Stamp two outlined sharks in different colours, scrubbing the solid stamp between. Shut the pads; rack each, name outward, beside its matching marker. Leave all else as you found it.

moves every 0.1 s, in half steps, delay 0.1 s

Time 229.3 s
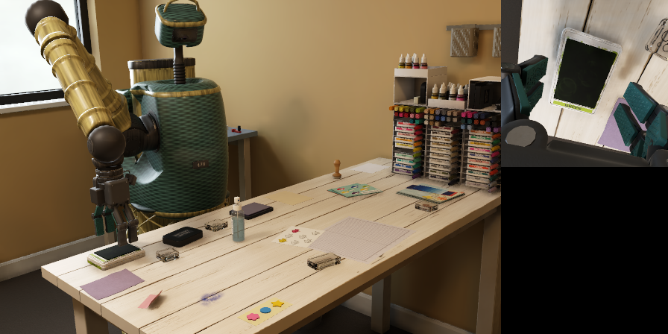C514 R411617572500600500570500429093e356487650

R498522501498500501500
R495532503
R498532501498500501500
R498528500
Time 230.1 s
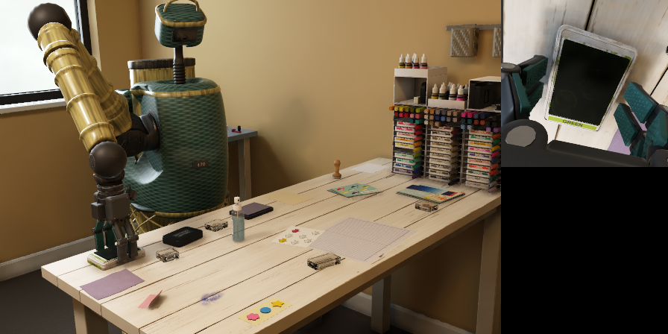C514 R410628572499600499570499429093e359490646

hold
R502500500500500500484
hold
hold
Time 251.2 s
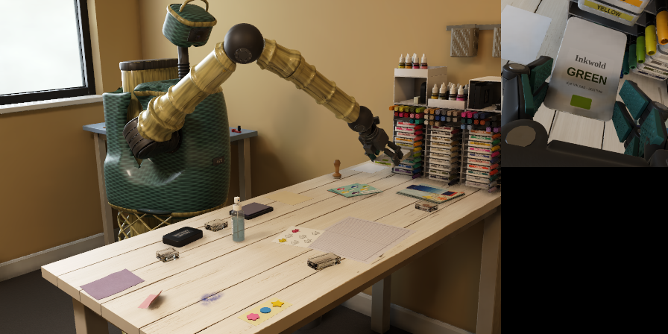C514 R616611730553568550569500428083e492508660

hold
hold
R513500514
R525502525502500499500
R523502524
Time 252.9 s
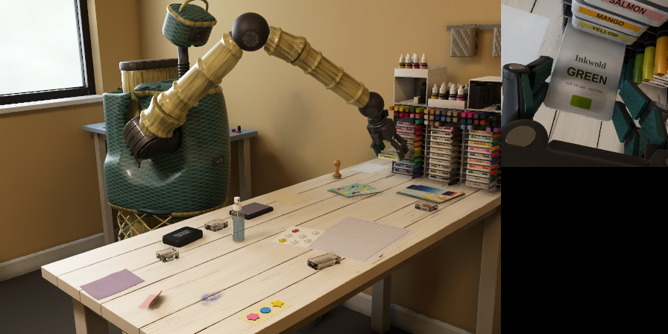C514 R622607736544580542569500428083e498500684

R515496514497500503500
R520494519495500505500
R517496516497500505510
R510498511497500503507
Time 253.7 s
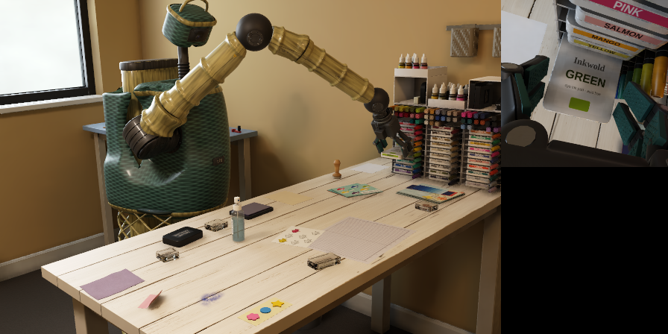C514 R626606740540583539570500428091e501500693

R460500461
R449508448505500497500
R448518450508500494500
R467528467509500490500
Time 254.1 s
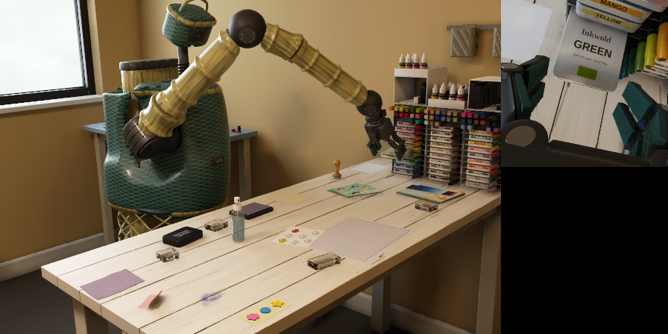C514 R618608732542581541569500428091e496498684

R487526486509498490500
R498518500
R502506500502500499500
hold
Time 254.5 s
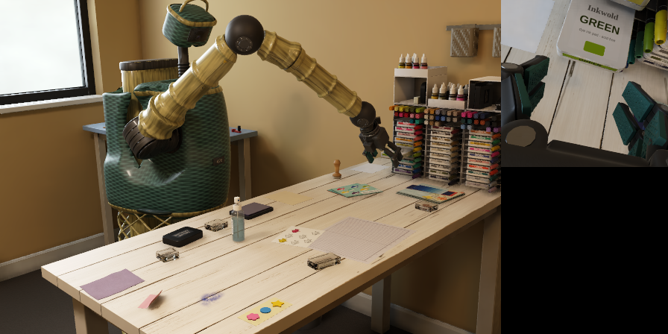C514 R615612729546577545570500429091e493502671

R498500500500500500460
R500500498500500500460
R500500500500500500460
R500498502500500500478
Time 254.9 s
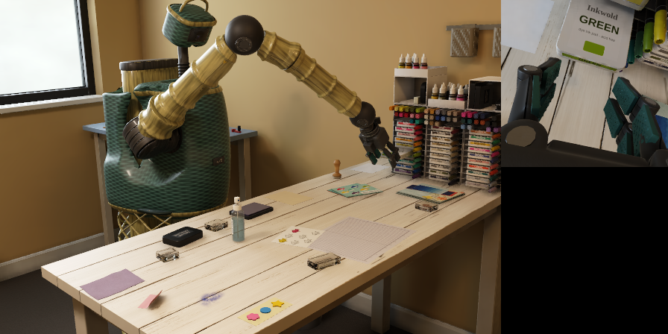C514 R615612729546576545570500428055e493502670

hold
R500500500
hold
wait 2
R510496511
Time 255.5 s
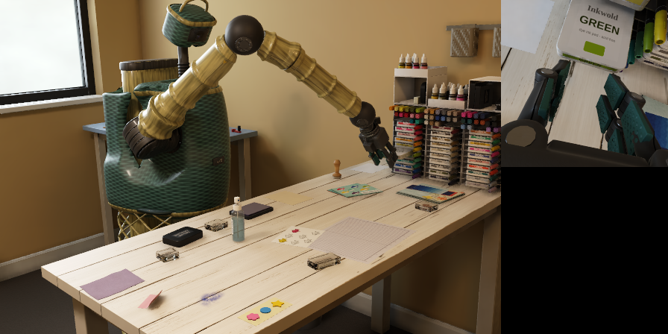C514 R615612729546576545570500428046e493502670

R522494520
R527494525
R528492527
R532494528500502500500e523502541
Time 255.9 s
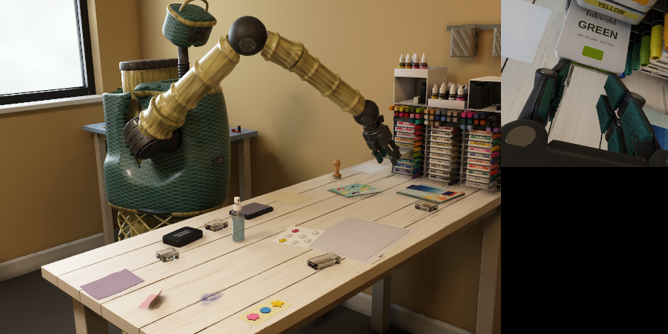C514 R619611733546576545570500429046e496503673

R539496532
R543500535500500500500
R540502530
R532500522
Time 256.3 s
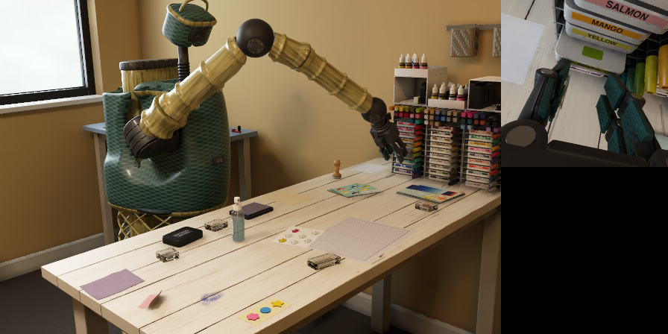C514 R628610740546577545570501428046e503506684

R522498518
hold
R503500503
hold
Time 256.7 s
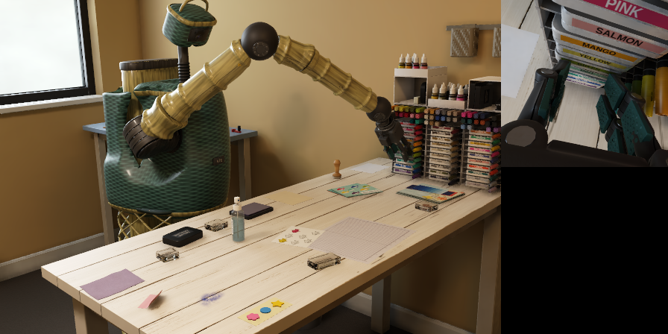C514 R631610743546577545570500428046e505507686

hold
R480500483
R460500461500500500540
R441492445500500500540
R433486436500500500540
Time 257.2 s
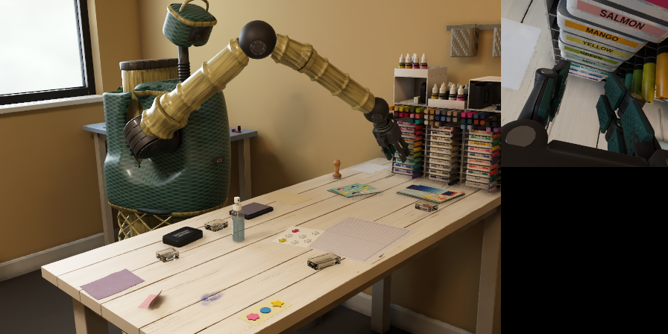C514 R626610737546576545570500428054e499504679

R431472436500500500540
R433460436500500500525
R436456441
R441458445
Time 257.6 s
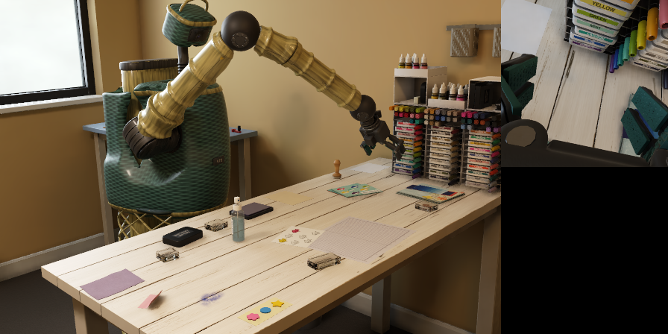C514 R613605725547576545569500428112e489498669

R453468456e448470477
R468476472
R484488488
hold
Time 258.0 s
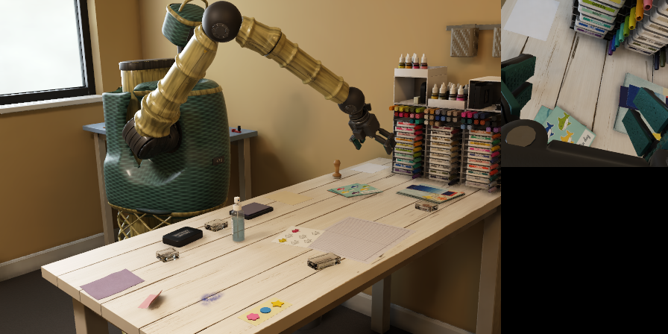C514 R603598715547576545569500428112e477492663

hold
hold
hold
hold
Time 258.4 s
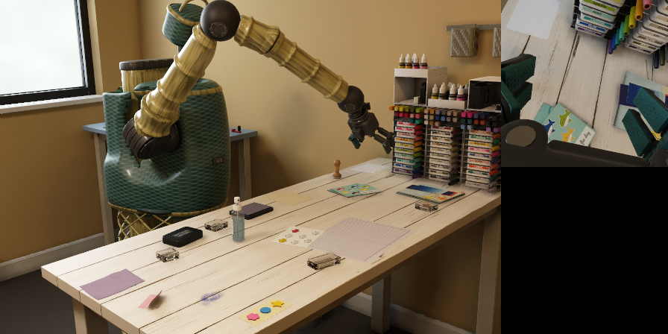C514 R603597715547576545569500428112e476491662

hold
hold
hold
hold
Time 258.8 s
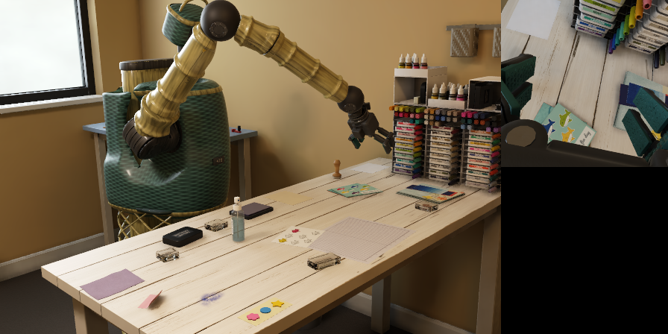C514 R603597715547576545569500428112e476491662

hold
hold
hold
hold
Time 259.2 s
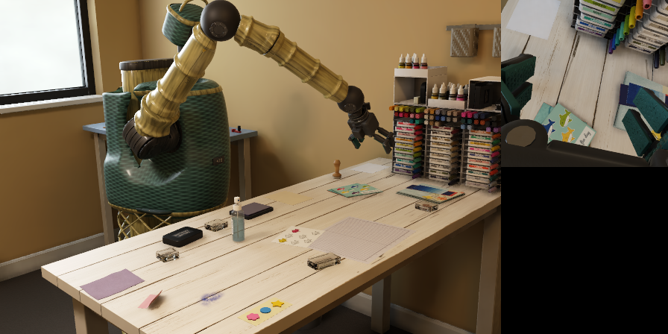C514 R603597715547576545569500428112e476491663

done
